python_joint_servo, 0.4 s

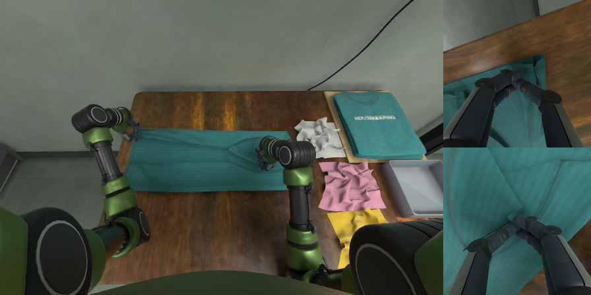R joints -4 -12 132 18 -78 158, 434 -156 39, 8 5 -100, -87 -49 -10, 0, tips 0 -7 145, 12 3 147, -12 5 147. L joints 23 11 107 31 -83 140, 558 355 38, 9 -4 -100, 92 -38 10, 0, tips 0 -1 143, 12 2 144, -12 -1 146. Torso joints 499. Base. Head 0 60. Camera 99 1 738, 50 0 -87, 0 -100 0
right.servo_j([-0.071, -0.213, 2.306, 0.316, -1.358, 2.755])
right.gripper.move(0.000)
right.move_thumb(0.000, -0.007, 0.145)
right.move_index(0.012, 0.003, 0.147)
right.move_middle(-0.012, 0.005, 0.147)
left.servo_j([0.410, 0.184, 1.866, 0.547, -1.454, 2.441])
left.gripper.move(0.000)
left.move_thumb(0.000, -0.001, 0.143)
left.move_index(0.012, 0.002, 0.144)
left.move_middle(-0.012, -0.001, 0.146)
torso.move(0.499)
base.move(0.000, 0.000, 0.000)
head.move(-0.001, 1.049)

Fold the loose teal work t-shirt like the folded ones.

right.servo_j([-0.074, -0.228, 2.309, 0.315, -1.346, 2.753])
right.move_thumb(0.000, 0.022, 0.126)
right.move_index(0.012, -0.021, 0.133)
right.move_middle(-0.012, -0.019, 0.133)
left.servo_j([0.429, 0.142, 1.905, 0.557, -1.461, 2.425])
left.move_thumb(0.000, -0.024, 0.127)
left.move_index(0.012, 0.020, 0.133)
left.move_middle(-0.012, 0.021, 0.133)
head.move(0.002, 1.049)
